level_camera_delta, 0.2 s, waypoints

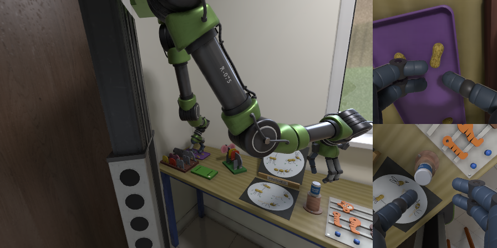R 487 418 579, 0 100 0, 12 0 -99, 43, tips 0 -31 146, 12 30 147, -12 30 147. L 29 571 1170, -2 100 -2, -86 -3 -51, 16, tips 0 17 129, 12 -16 130, -12 -16 131. Base. Camera 1381, -3 27 96, 100 9 0

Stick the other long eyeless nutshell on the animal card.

R500500499500500500501t500500500i500500500m500500500 L497506502501499500501t500500500i500500500m500500500 B500500500
